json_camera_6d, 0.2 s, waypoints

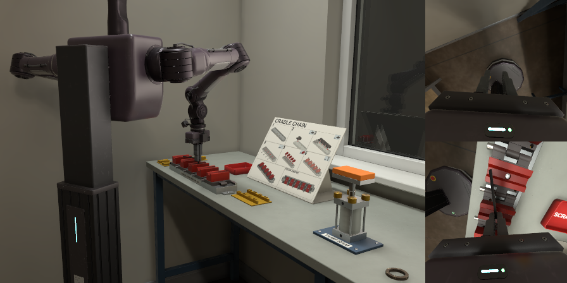R -64 73 1756, 0 98 18, 66 -14 74, 4. L -515 19 1797, -1 99 17, 100 -1 7, 26. Base. Camera 471, 0 -98 -17
{"right": {"position": [-0.064, 0.073, 1.756], "rotation": [-0.754, -0.117, 0.646, 0.657, -0.135, 0.742], "gripper": 0.004}, "left": {"position": [-0.515, 0.019, 1.797], "rotation": [-0.075, -0.170, 0.983, 0.997, -0.008, 0.075], "gripper": 0.026}, "base": [0.000, 0.000, 0.000]}

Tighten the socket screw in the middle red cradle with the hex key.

{"right": {"position": [-0.063, 0.074, 1.757], "rotation": [-0.027, -0.180, 0.983, 1.000, -0.010, 0.025], "gripper": 0.000}, "left": {"position": [-0.515, 0.019, 1.797], "rotation": [-0.071, -0.164, 0.984, 0.997, -0.019, 0.069], "gripper": 0.026}, "base": [0.000, 0.000, 0.000]}
